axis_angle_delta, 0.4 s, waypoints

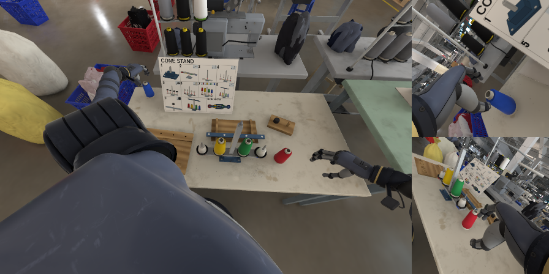R 549 -148 159, -9 35 -93, 20 93 32, 60, tips 15 9 125, 24 84 125, 7 84 125, -10 40 66, -21 39 59. L 369 825 138, 26 27 -93, -89 -31 -34, 61, tips 15 -9 125, 24 -84 126, 6 -85 126, -10 -41 66, -22 -39 59. Base. Head 44 60. Camera 98 46 724, 36 35 -87, 70 -72 0

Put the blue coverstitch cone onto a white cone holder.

right position: 0.0 0.0 0.0; gripper: 6.0; thumb: 0.0 0.0 0.0; index: 0.0 0.0 0.0; middle: 0.0 0.1 0.0; ring: 0.0 0.0 0.0; little: 0.0 0.0 0.0
left position: 0.1 0.2 -4.7; rotation: -0.03 0.69 -0.73 0.1; gripper: 6.1; thumb: 0.1 0.0 0.0; index: 0.0 0.0 0.0; middle: 0.0 0.0 0.0; ring: 0.0 0.0 -0.1; little: 0.0 0.0 0.0
base: 0.0 0.0 0.0
head: -0.1 -0.1
